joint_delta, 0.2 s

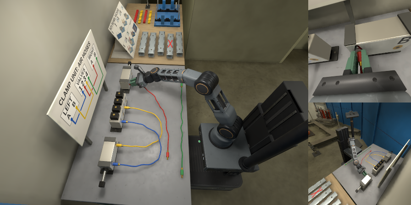R joints 35 36 82 83 29 81, 659 -305 75, 88 -3 -47, -3 -100 0, 13. Torso joints 356. Base. Camera 468 438 924, 4 -57 -82, -100 -4 -2

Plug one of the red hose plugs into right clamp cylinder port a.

R500499503503500497511 B500500500
